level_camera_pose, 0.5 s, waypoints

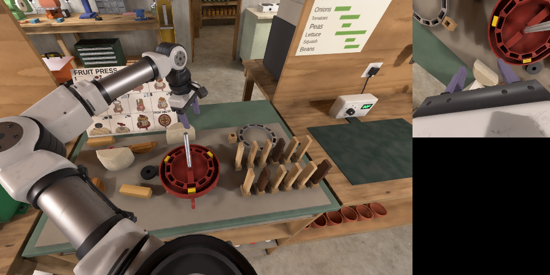R -52 401 487, 18 98 5, -41 12 -90, 69. Base. Camera 1468, 0 72 70, 100 0 0
R487600372518598505459512410069 B500500500

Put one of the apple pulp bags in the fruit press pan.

R475604381524597507521502402069
